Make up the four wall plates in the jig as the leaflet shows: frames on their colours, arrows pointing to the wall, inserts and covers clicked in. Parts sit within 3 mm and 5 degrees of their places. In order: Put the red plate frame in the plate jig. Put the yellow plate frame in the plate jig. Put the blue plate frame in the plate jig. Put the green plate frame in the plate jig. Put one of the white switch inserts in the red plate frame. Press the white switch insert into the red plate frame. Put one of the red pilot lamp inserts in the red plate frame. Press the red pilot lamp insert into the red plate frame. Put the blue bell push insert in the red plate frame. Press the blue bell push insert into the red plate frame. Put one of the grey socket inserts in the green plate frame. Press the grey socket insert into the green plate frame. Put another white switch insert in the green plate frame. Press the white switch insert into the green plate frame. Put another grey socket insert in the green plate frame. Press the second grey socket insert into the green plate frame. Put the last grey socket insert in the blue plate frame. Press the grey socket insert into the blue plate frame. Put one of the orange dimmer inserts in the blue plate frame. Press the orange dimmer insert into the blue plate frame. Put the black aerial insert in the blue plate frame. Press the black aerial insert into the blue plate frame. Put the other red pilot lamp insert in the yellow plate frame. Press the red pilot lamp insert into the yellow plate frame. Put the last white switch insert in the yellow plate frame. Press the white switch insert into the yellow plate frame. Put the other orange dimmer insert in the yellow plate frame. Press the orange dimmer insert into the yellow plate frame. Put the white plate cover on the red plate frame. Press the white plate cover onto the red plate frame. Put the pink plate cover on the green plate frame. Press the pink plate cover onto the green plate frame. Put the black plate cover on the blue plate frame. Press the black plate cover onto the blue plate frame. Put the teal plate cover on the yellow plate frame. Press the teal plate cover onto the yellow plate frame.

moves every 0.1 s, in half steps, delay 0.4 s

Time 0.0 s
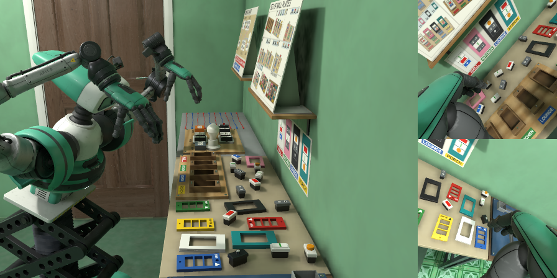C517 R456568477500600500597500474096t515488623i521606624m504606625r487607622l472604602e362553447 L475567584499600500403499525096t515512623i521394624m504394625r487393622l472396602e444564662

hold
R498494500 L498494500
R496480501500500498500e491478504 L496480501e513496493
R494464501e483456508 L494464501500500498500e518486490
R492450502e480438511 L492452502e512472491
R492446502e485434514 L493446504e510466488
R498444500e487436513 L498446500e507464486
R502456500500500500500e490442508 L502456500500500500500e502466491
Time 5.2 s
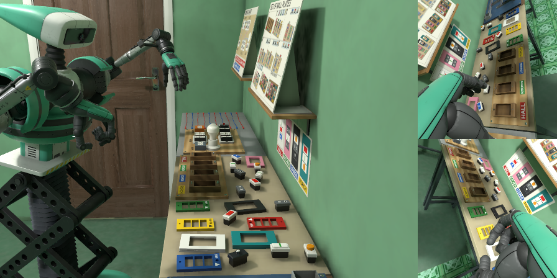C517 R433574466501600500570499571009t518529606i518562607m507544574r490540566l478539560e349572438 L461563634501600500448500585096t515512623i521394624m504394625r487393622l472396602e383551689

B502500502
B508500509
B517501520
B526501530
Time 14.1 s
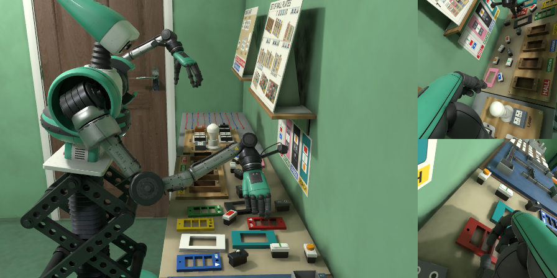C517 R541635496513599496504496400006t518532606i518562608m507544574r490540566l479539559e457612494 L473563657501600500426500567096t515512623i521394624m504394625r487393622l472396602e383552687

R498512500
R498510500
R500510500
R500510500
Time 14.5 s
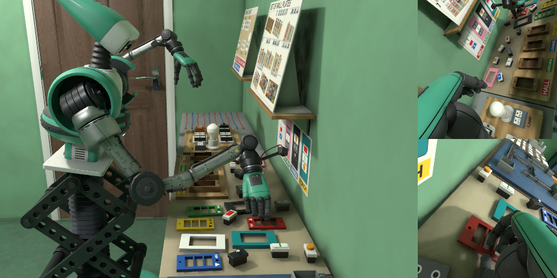C517 R541638496513599496504496400006t518532606i518562608m507544574r490540566l479539559e456612494 L473563657501600500426500567096t515512623i521394624m504394625r487393622l472396602e383552687

R500510500
R500500498
Rt500498502i500501500
hold
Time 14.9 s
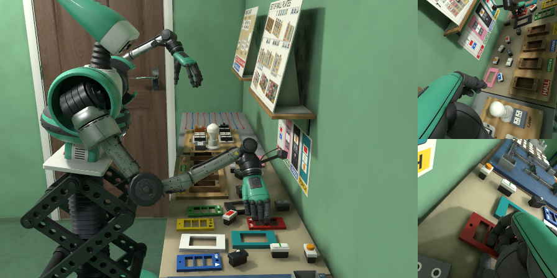C517 R541640496513599496503496400006t517532606i518562608m507544574r490540566l479539559e456613494 L473563657501600500426500567096t515512623i521394624m504394625r487393622l472396602e383552687

R500500500
hold
hold
Rt500504501i500495500
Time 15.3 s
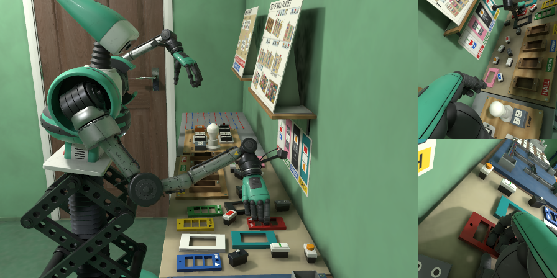C517 R541640496513599496504496400006t517532606i518562608m507544574r490540566l479539559e456613494 L473564657501600500426500567096t515512623i521394624m504394625r487393622l472396602e383552687

hold
Rt500504500i500495500
Ri501495500
Ri501495500
Rt500498499i500499499
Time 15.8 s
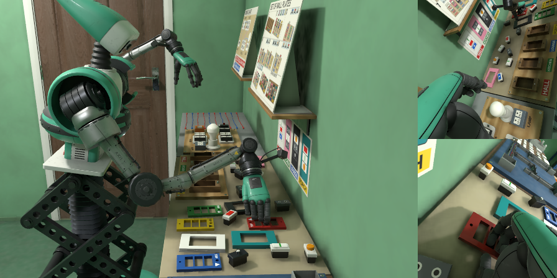C517 R541640496513599496504496400004t517533606i518561608m507544574r490540566l479539559e456613494 L473563657501600500426500567096t515512623i521394624m504394625r487393622l472396602e383552687

Rt500501499i500498498m500500499r500500498l500500499
Rt501503498i501497497m500500497r500500497l500500497
Rr500500497l501500497
Rt501504498i501496498m500500497r500500497
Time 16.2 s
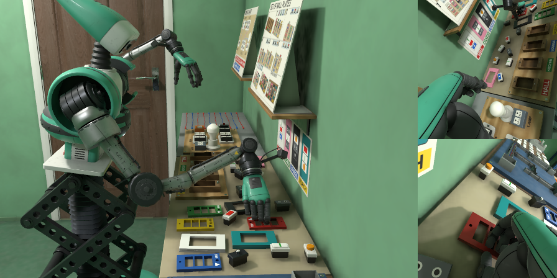C517 R541640496513599496503496400000t517535606i519556608m507544574r490540566l479539559e456613494 L473563657501600500426500567096t515512623i521394624m504394625r487393622l472396602e383552687

Ri500496499m500500497r500500497l501501498
Rt500504499m500500497r500500497l500500498
Rm500500497r500500497l500500498
R500496500i501495498m500500497r500500497l500500498
R500490500
